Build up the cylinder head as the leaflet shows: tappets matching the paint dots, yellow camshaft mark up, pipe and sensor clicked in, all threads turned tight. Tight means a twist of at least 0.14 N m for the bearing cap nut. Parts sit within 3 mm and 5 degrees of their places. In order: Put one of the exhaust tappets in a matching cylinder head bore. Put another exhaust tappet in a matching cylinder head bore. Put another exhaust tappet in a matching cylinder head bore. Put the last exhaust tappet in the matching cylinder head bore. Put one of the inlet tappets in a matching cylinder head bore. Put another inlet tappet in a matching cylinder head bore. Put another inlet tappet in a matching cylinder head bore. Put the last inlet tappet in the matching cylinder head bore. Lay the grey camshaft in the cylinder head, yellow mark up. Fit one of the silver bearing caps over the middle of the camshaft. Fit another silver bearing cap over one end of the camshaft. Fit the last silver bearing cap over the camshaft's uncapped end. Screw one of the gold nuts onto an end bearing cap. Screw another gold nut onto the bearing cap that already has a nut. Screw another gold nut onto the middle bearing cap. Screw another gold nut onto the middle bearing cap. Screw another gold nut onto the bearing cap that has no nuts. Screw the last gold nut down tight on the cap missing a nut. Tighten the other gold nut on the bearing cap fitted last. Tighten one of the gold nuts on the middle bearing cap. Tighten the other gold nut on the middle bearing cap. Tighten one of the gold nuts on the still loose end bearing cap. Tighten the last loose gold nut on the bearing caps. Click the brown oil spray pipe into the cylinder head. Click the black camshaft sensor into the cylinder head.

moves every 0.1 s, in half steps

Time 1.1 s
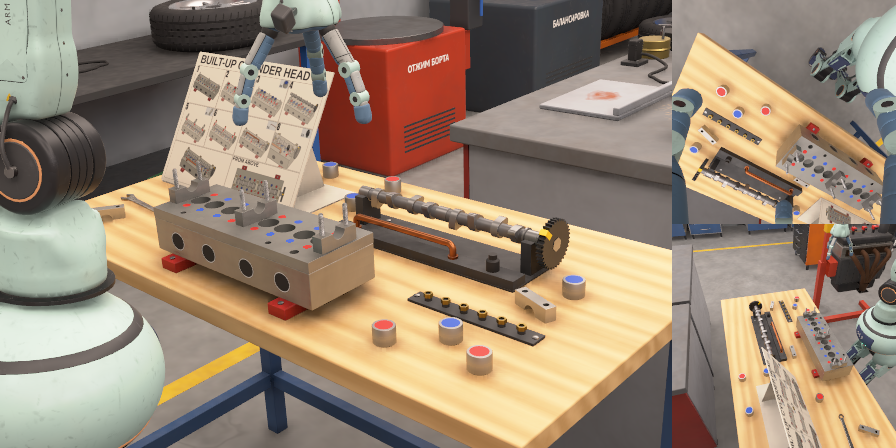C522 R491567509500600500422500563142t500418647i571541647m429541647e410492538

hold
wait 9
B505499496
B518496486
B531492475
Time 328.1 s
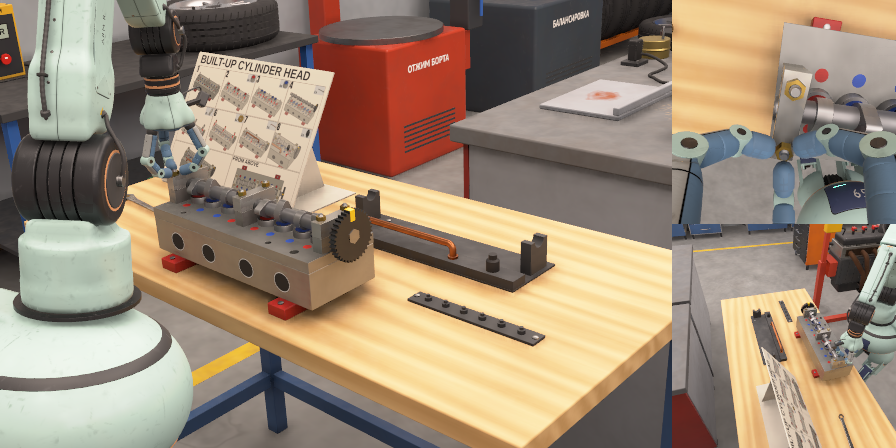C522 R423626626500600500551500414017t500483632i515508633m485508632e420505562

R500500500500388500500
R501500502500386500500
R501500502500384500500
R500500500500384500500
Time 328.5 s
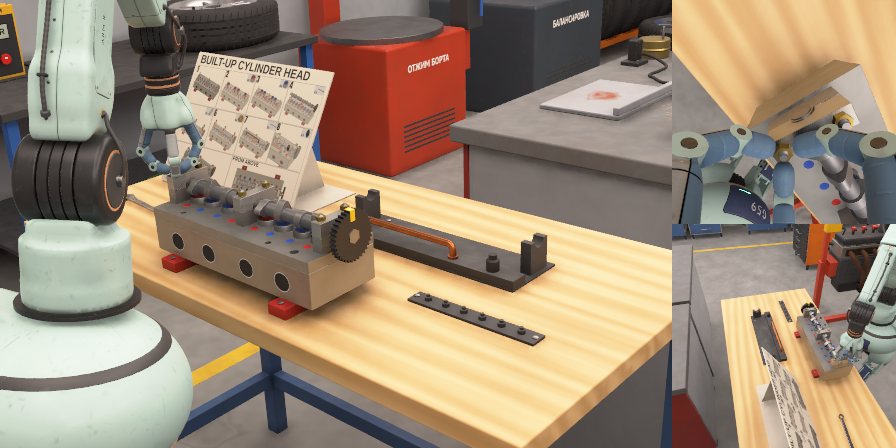C522 R423626626500600500599500484017t500483632i515508633m485508632e420505562

R500500500500386500500
R500500500500386500500
R500500500500386500500
R500500500500386500500
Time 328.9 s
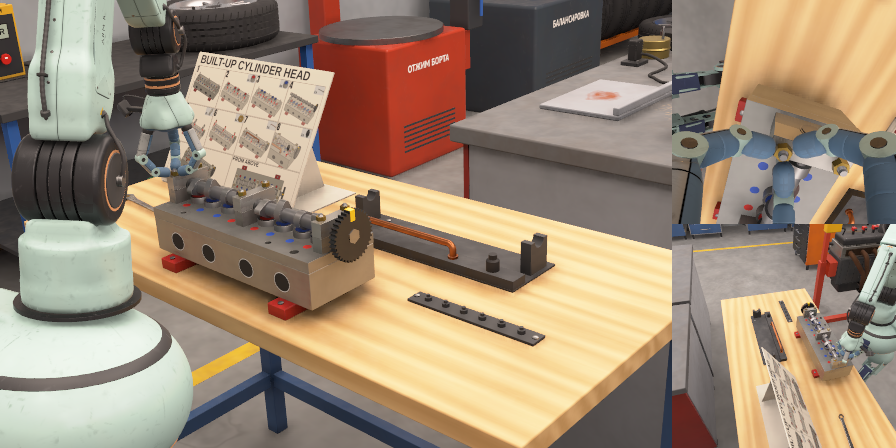C522 R423626626500600500575500566017t500483632i515508633m485508632e420505562

R500500500500386500500
R500500500500386500500
R500500500500386500500
R500500500499388498500
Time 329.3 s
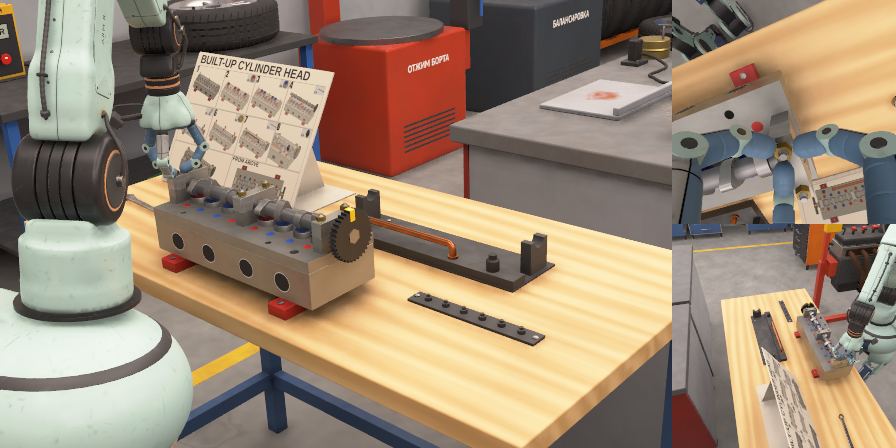C522 R423626626500600500497500600017t500483632i515508633m485508632e420505562

R500500500499386498500
R500500500500384500500
R500500500500384500500
R500500500500386500500
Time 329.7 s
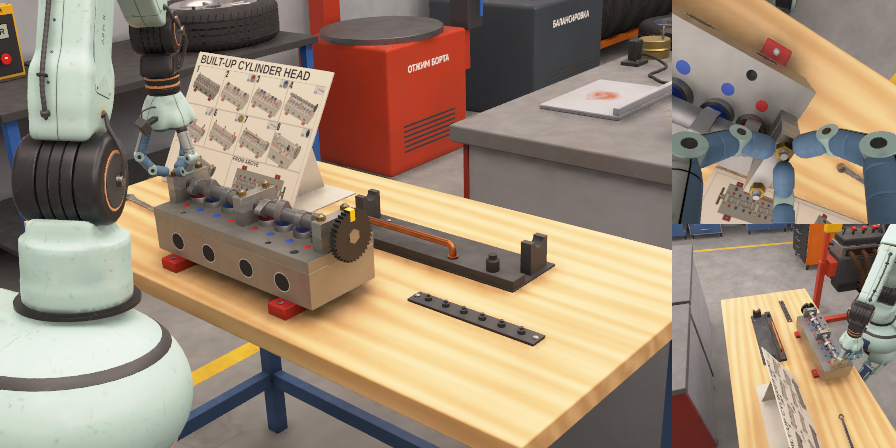C522 R423626626500600500422500562017t500483632i515508633m485508632e420505562

R500500500500384500500
R500500500499384498500
R500500500499386498500
R500500500500386500500
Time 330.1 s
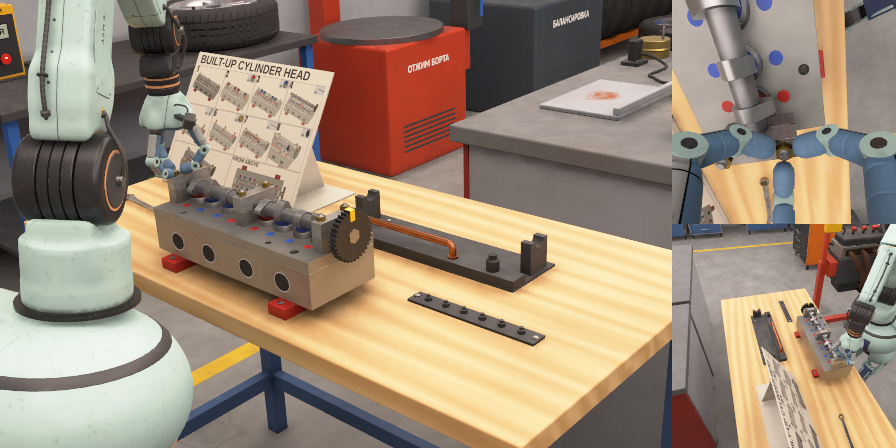C522 R423626626500600500402500480017t500483632i515508633m485508632e420505562

R500500500500392500500
R500500500500434500500
R500500500500478500500
hold
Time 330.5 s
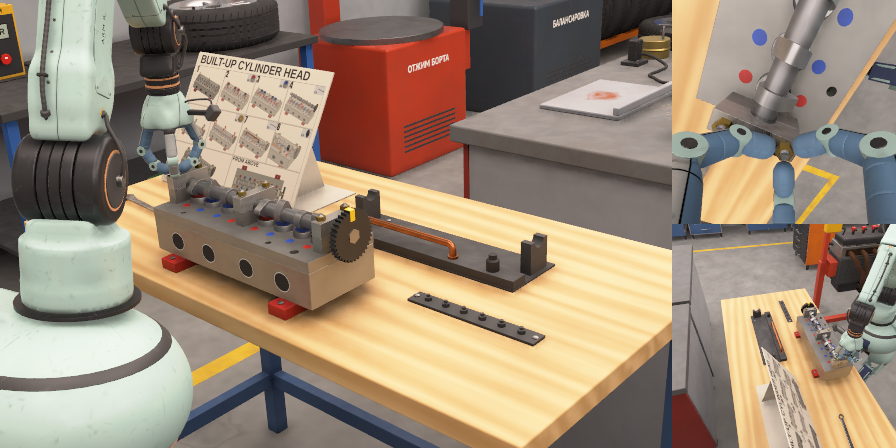C522 R423626626500600500425500433017t500483632i515508633m485508632e420505562

hold
R497502499500500500500t500505500i496498500m504498500
hold
Ri496498500m504498500
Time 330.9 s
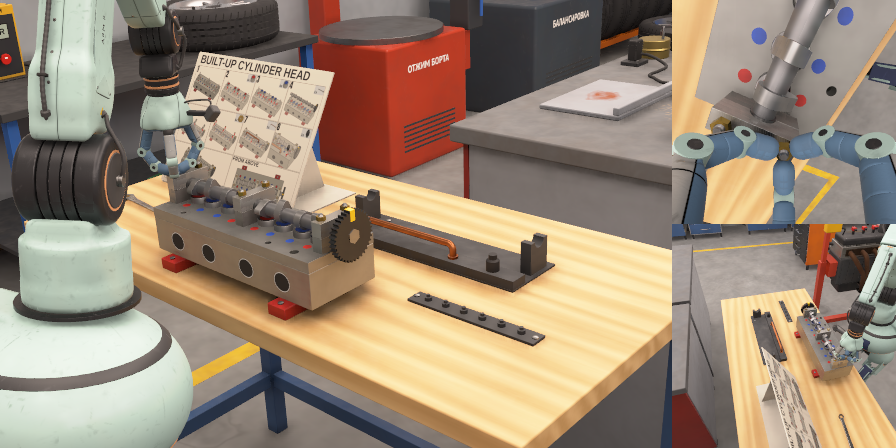C522 R422627626500600500425500433011t500487633i512507633m488507632e420505562

Rt500499500i495498500m504498500
Rt500498500i500500499m502499500
R500500500500508500500t500509494i488493490m511494491
R500502500500544500500t500519486i478487478m521488478
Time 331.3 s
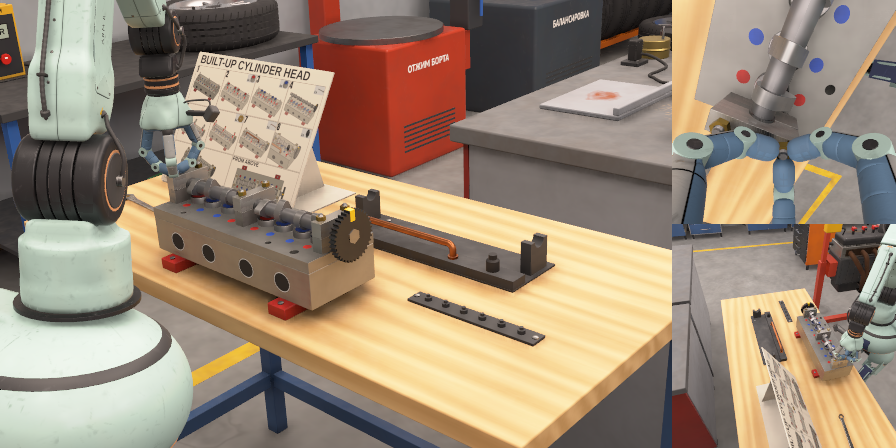C522 R422627626500600500421500439008t500487632i510506632m491505632e420505562

R500502500500582500500t500519485i477487477m522487476
R500500500500600500500t500518487i478487479m521487479
R500500500500602500500t500519485i476485475m523486475
R499502498500604500500t500521482i474484471m525485471
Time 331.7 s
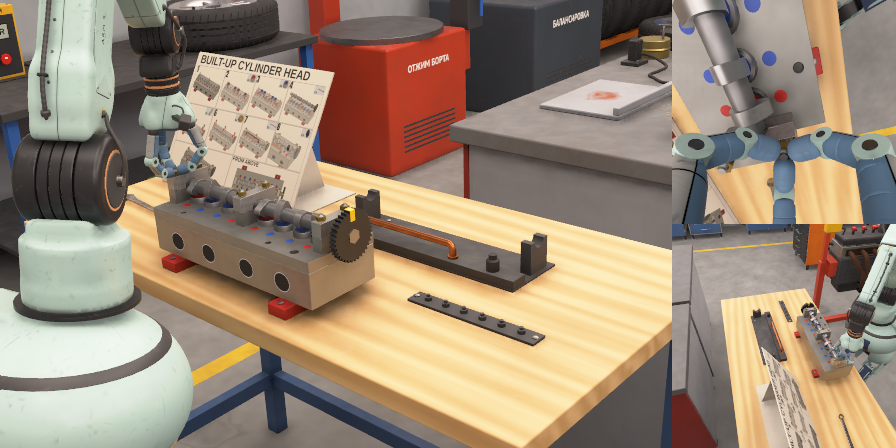C522 R423627626500600500400500508007t500488632i510506632m491506632e420505562

R499502498500604500500t500522481i473483469m526484469
R499502498500604500500
R499500498500602500500
R499500498500602500500
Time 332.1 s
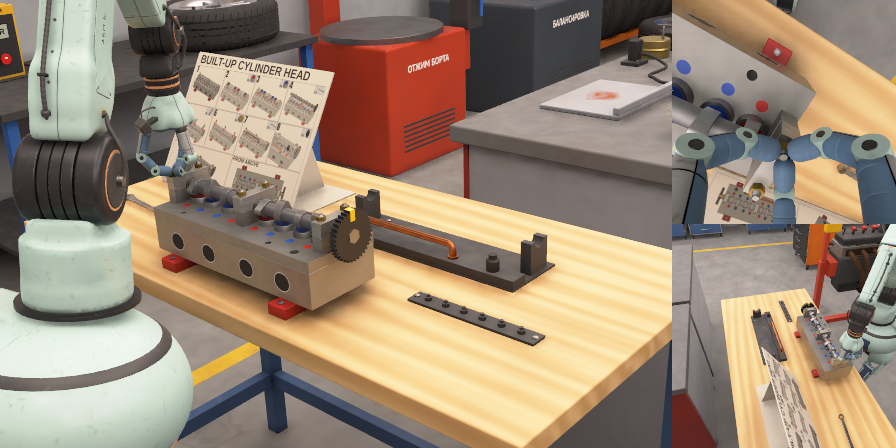C522 R423627626501600500436501577007t500488632i510506632m490506632e420505562

R497502499501602502500
R497502499501604502500
R497500499500602500500
R497500499500604500500
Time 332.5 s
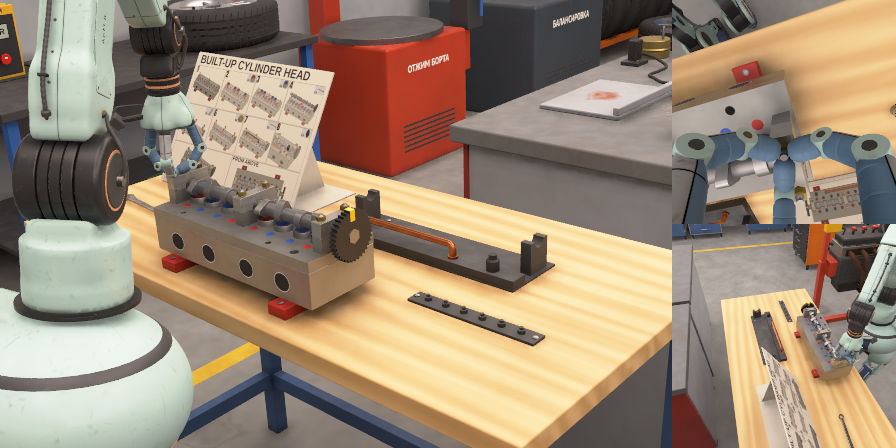C522 R423627626500600500510500600007t500488632i510507632m490506632e420505562

R497500499500602500500
R497500499500600500500
R497500499500602500500m526483468
R497500499500604500500
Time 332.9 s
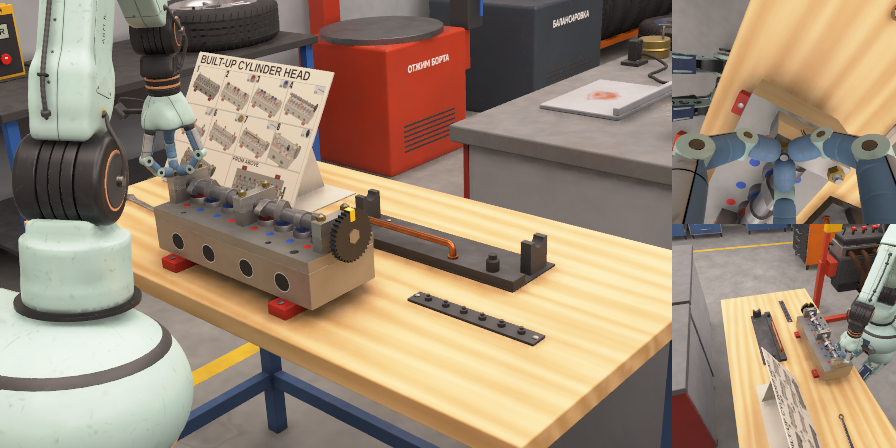C522 R423627626500600499577500564007t500488632i510507632m490506632e420505562

R497500499500604500500
R498500501500602500500
R498500501500602500500
R498500501500604500500
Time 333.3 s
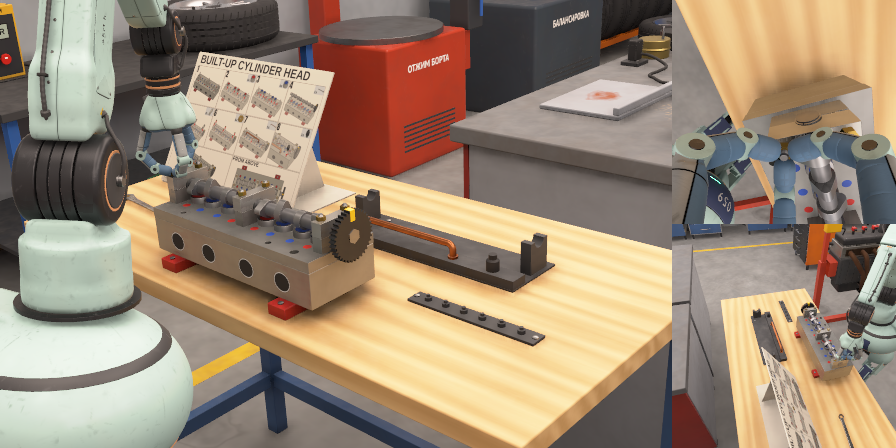C522 R423627626500600499600500491007t500488632i510507632m490506632e421505562

R498500501500600500500
R498500501500584500500
R498500501500568500500
R498500501500546500500
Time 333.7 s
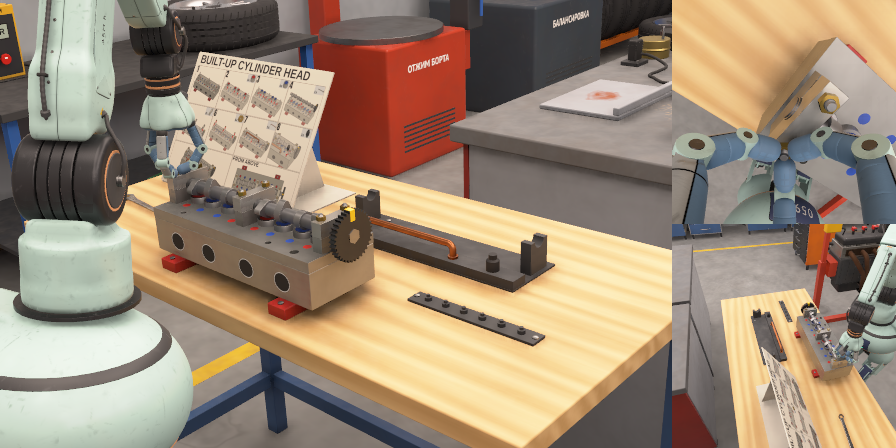C522 R423627626500600500578500437007t500488632i510507632m491506632e421505562

R498500501500532500500
R498500501499518498500
hold
hold
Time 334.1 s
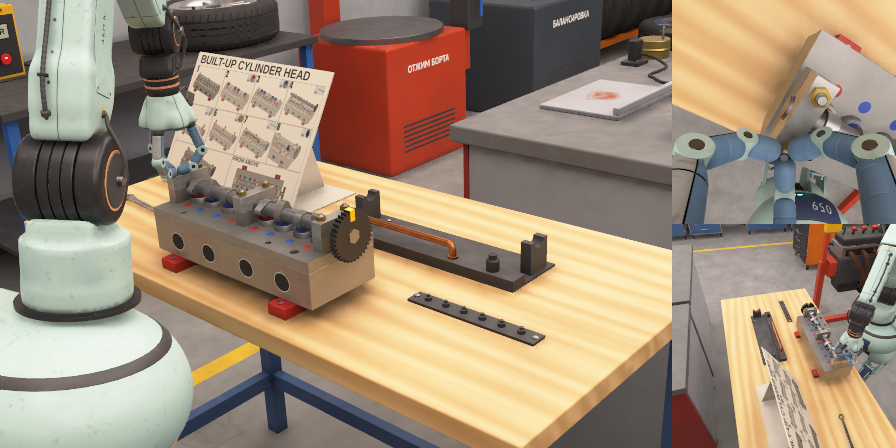C522 R423627626500600499571499429007t500488632i510506632m491506632e420505562

Rt500517486i478486478m522486477
Rt500506496i491494494m509494493
Rt500499500i501500500m499500500
Rt500497500i503502500m497502500
Rt500495500i504503500m495503500
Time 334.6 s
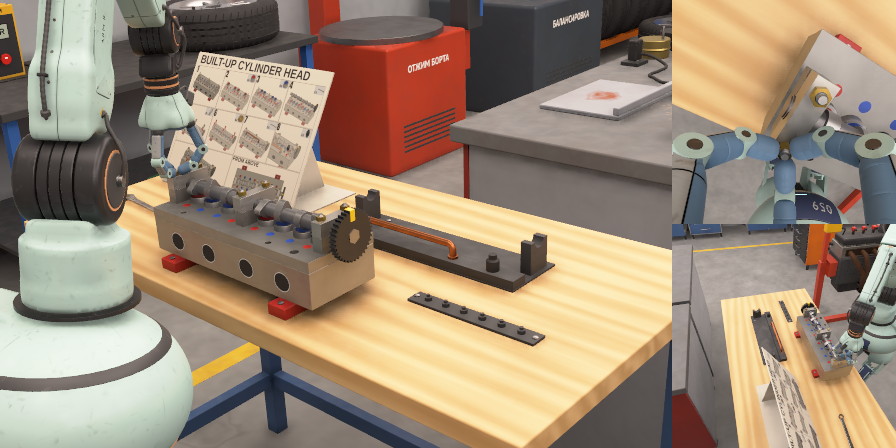C522 R422627626500600499571499429012t500486632i513508632m489507632e420505562

Rt500494500i505503500m494503500
hold
Ri502500500
R500496500
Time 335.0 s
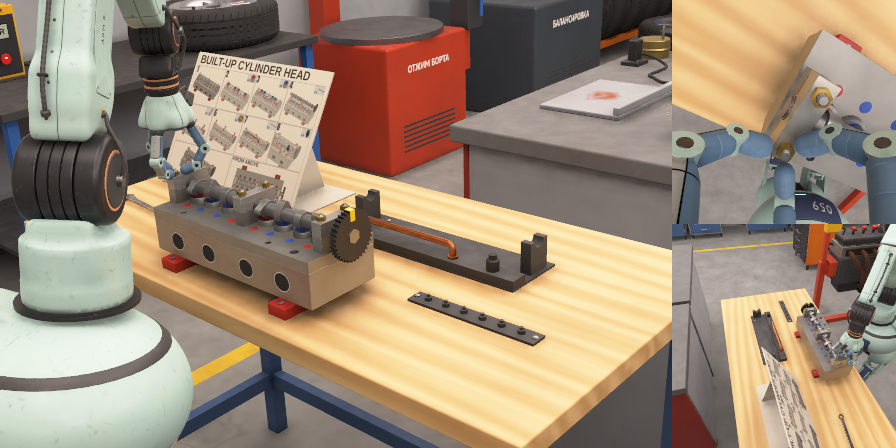C522 R422627626500600499571499429022t500481632i517509633m484510632e420505562

R500478500500498500500t500500501
R503458497500490500500
R512462487500458500500
R523476477500420500500
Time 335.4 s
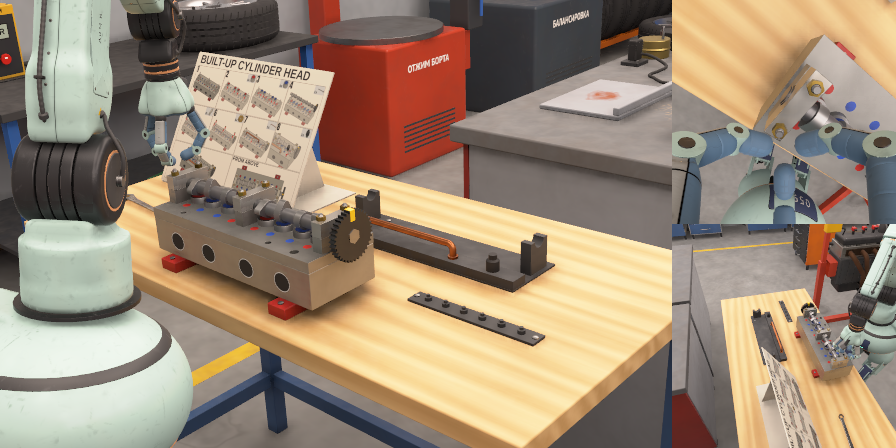C522 R424619624501600500585499447022t500481633i517509633m484510632e420503557

R528490473500398500500
R530498472500392500500
R532500471500390500500
R532500471500386500500
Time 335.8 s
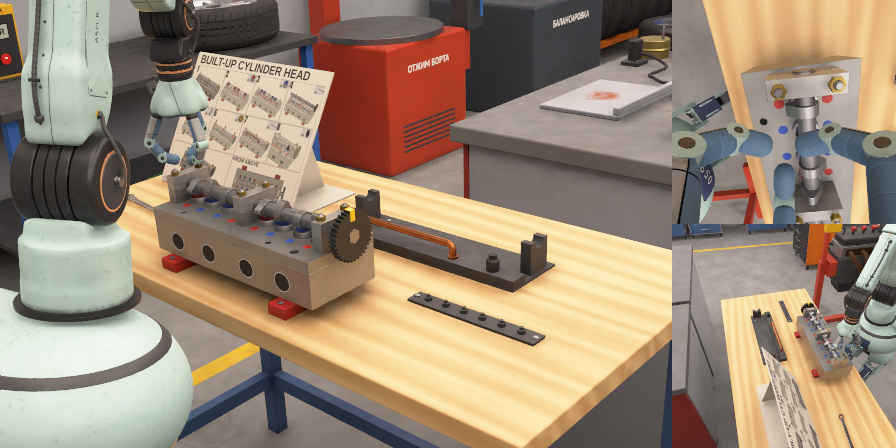C522 R431619618500600501596500527022t500481633i517509633m484510632e421501551

R531500469499386498500
R531500469499388498500
R531500469500386500500
R532502471500386500500
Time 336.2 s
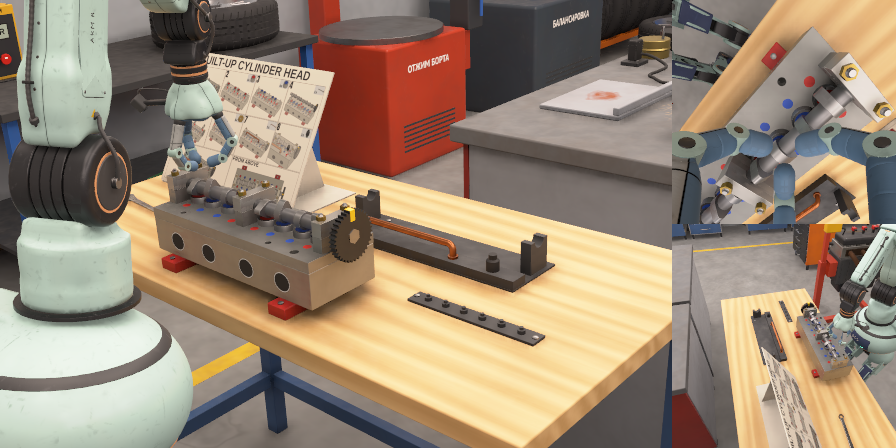C522 R438619611499600501542500591022t500481633i517509633m484510632e421500546

R532502471499386498500
R530500472501386497500
R530500470501388497500
R531500469499388498500
